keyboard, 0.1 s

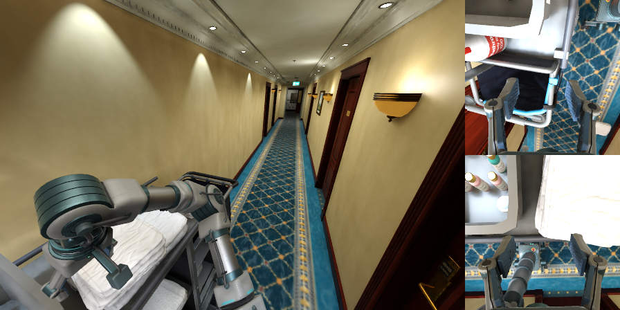R -302 343 208, -39 91 16, 35 -1 94, 70. L -425 345 -128, -24 97 10, 91 26 -34, 60. Base. Head -70 22. Camera 1892, 0 38 93, 100 0 0

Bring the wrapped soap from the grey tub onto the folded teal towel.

R> w1 L> w1
